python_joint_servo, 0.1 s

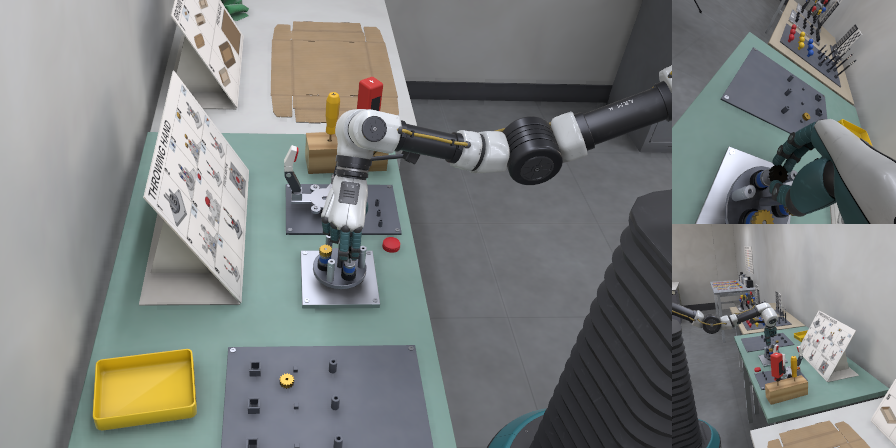R joints 53 12 52 43 -93 -70, 615 -250 111, 0 0 -100, 38 92 0, 16, tips 15 32 124, 24 62 125, 6 63 125, -10 41 58, -21 41 52. Torso joints 398. Base. Camera 916 667 1013, -21 -72 -66, -97 23 6
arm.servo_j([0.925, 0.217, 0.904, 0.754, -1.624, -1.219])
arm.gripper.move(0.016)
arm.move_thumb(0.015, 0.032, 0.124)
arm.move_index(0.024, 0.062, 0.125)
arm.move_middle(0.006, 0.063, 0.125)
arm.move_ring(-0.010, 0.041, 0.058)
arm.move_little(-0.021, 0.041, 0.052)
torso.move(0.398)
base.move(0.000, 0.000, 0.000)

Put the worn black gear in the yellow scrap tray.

arm.servo_j([0.891, 0.255, 1.034, 0.770, -1.644, -1.060])
arm.gripper.move(0.001)
arm.move_thumb(0.016, 0.045, 0.120)
arm.move_index(0.023, 0.055, 0.123)
arm.move_middle(0.006, 0.057, 0.123)
arm.move_ring(-0.010, 0.041, 0.057)
